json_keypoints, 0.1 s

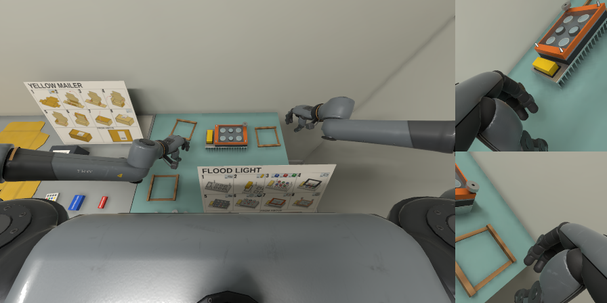R 553 -303 127, 1 -1 -100, 91 41 0, 35, tips 17 21 124, 26 72 124, 6 72 124, -13 40 67. L 423 200 95, 2 0 -100, -94 33 -1, 38, tips 17 -19 123, 26 -74 125, 6 -74 125, -13 -40 66. Base. Head 0 62. Camera 115 0 689, 47 0 -88, 0 -100 0
{"right": {"points": [551.8, -301.5, 246.6, 527.8, -314.2, 126.6, 577.7, -291.9, 126.7], "thumb": [16.8, 20.9, 123.7], "index": [25.8, 72.0, 124.5], "middle": [5.6, 72.2, 124.3], "ring": [-13.1, 40.3, 66.9]}, "left": {"points": [420.7, 199.8, 215.1, 395.4, 209.7, 94.7, 449.9, 190.4, 95.5], "thumb": [16.5, -19.5, 123.4], "index": [26.0, -73.7, 124.6], "middle": [5.6, -73.9, 124.5], "ring": [-13.1, -40.0, 66.4]}, "base": [0.0, 0.0, 0.000], "head": [-0.001, 1.080]}

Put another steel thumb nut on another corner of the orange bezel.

{"right": {"points": [551.5, -301.5, 246.8, 527.7, -314.3, 126.7, 577.4, -292.0, 126.9], "thumb": [16.9, 21.0, 123.7], "index": [25.6, 72.1, 124.4], "middle": [5.6, 72.3, 124.2], "ring": [-13.2, 40.3, 67.2]}, "left": {"points": [371.4, 232.8, 208.0, 345.4, 242.8, 87.7, 400.0, 223.5, 88.2], "thumb": [16.7, -19.2, 123.1], "index": [26.3, -73.7, 124.6], "ring": [-13.3, -39.9, 65.9]}, "head": [-0.002, 1.079]}
